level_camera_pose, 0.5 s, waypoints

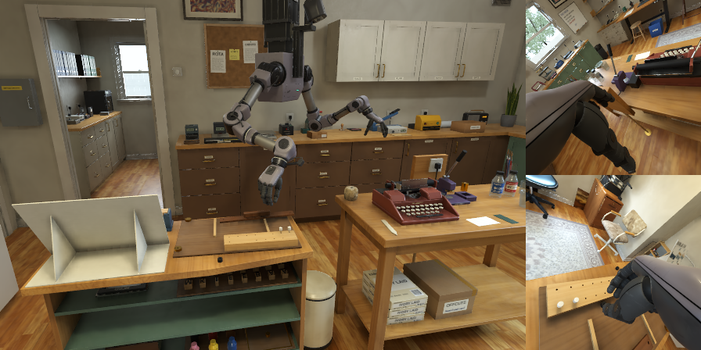R 35 467 1145, -1 100 2, -62 1 -79, 18, tips 15 30 125, 22 64 125, 5 64 126, -11 40 66, -27 38 59. L 698 353 1949, 0 100 0, -87 0 50, 96, tips 15 12 123, 26 -105 124, 5 -106 125, -16 -106 122, -40 -102 103. Base. Camera 1478, 0 30 95, 100 1 0
R509617536499600502438501421018t500500500i500500500m500500500r500500500l500500500 L675588737500600500413500550096t500500500i500500500m500500500r500500500l500500500 B500500500

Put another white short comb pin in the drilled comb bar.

R517634529500600500450500413019i500501500m500499500
